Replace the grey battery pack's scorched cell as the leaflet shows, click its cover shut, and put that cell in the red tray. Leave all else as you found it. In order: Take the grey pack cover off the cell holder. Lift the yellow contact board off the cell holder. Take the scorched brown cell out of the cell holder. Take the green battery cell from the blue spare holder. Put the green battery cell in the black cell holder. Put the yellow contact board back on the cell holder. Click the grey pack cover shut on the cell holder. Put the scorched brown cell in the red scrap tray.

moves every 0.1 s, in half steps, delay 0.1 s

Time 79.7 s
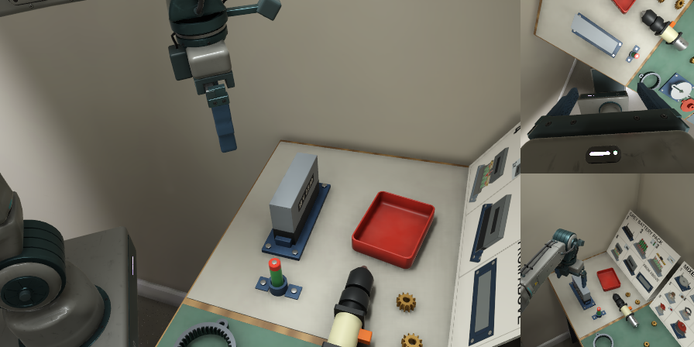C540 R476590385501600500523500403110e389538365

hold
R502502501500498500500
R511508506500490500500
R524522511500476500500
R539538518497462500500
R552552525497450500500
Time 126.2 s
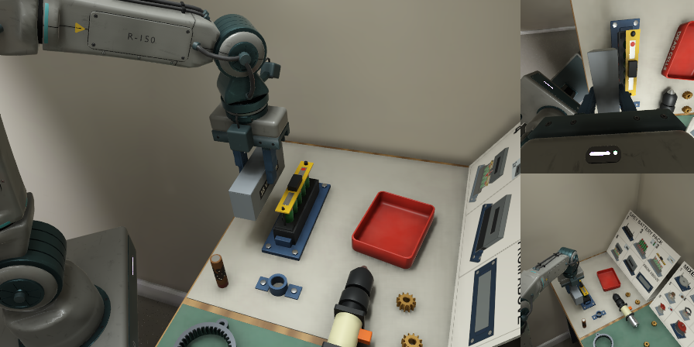C540 R486622396501600500593499463037e404539370

R552462508
R541496506
R524526501
R513540500
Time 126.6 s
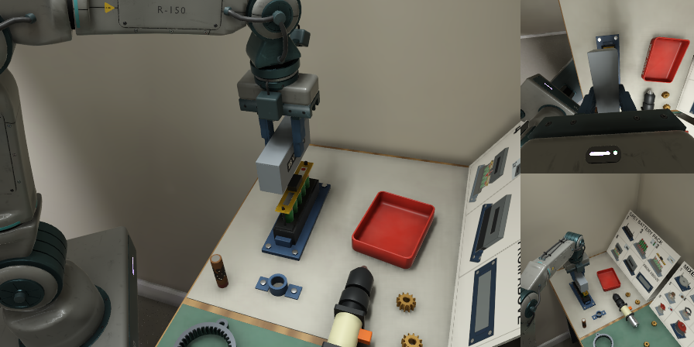C540 R497614397501600499593499462037e413541372

R503530500
hold
hold
R500500500
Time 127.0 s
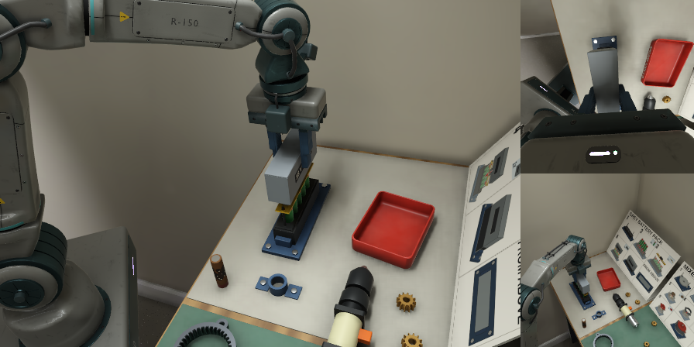C540 R499619397501600500593499462037e415542373

hold
hold
hold
R501510498
R501522498
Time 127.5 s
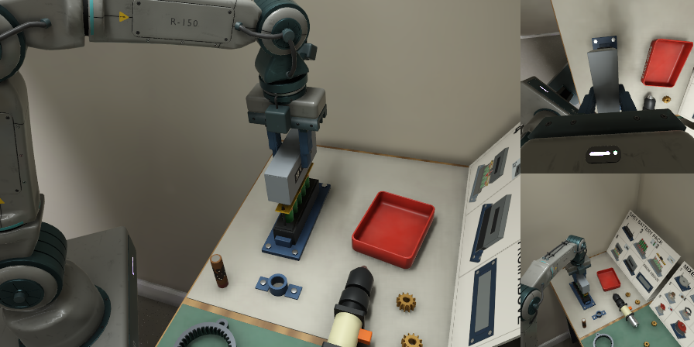C540 R499619397501600500593499462037e415542373

R501530498
R500534500498500499500
R499540502498500496500
R498544503498500493500
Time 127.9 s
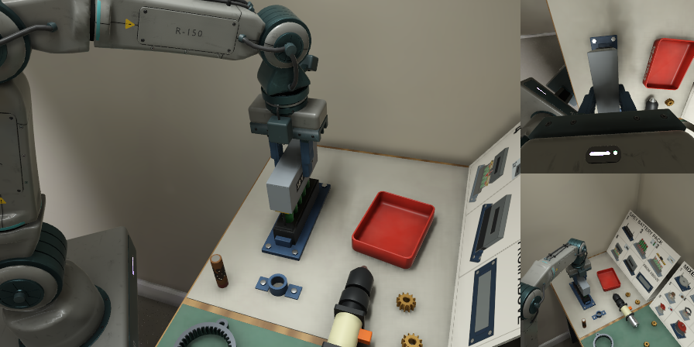C540 R499625397501600499593498462037e416542373

R497538500498500493500
R497532500498500496500
R500522500
R502514501
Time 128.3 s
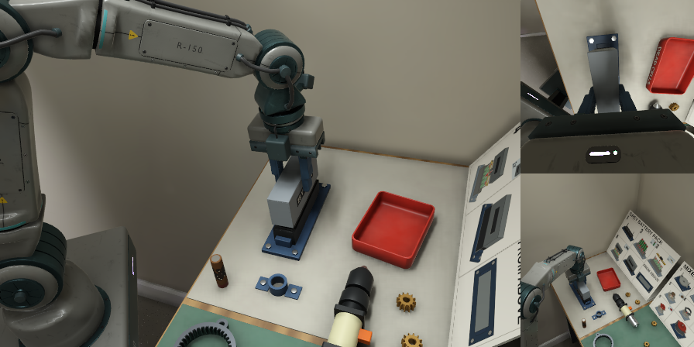C540 R498633398505600498592494462037e417543374

R506508499
R508508496500500500500
R507508498502500504500
R504508498502500507500
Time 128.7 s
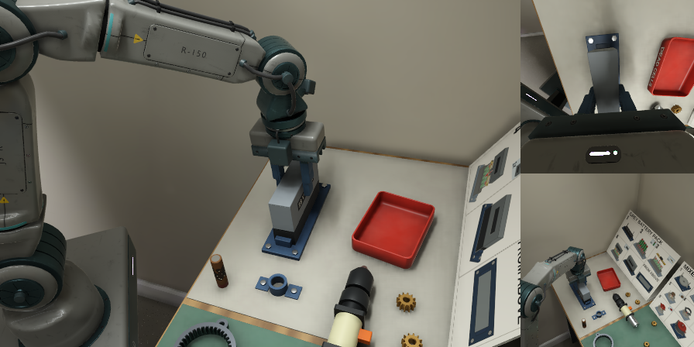C540 R499635397504600498592496462037e418543374

R503516500
R503522500
R503522500
hold
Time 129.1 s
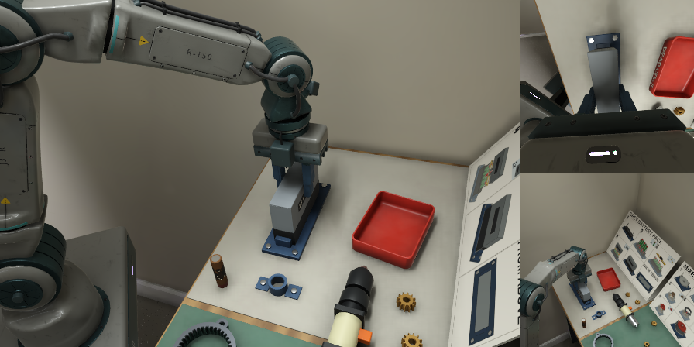C540 R499635397501600499593499462037e420544374

hold
R503514500
R503508500
R503502500
R503496500
hold
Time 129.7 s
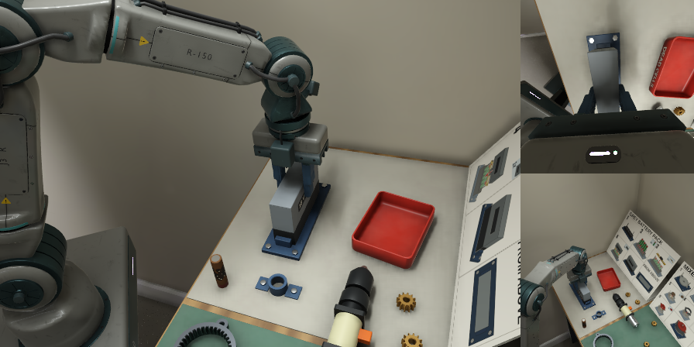C540 R499635397501600499593499462037e420544374

hold
R500500500
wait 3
R500500500500500500517
hold
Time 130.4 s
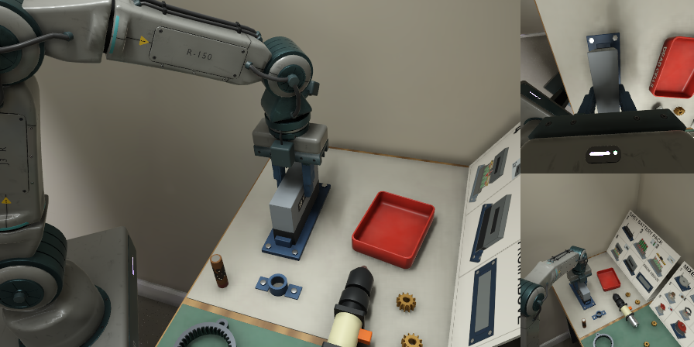C540 R499635397501600499593499462037e420544374

hold
hold
R500474500
R501448498
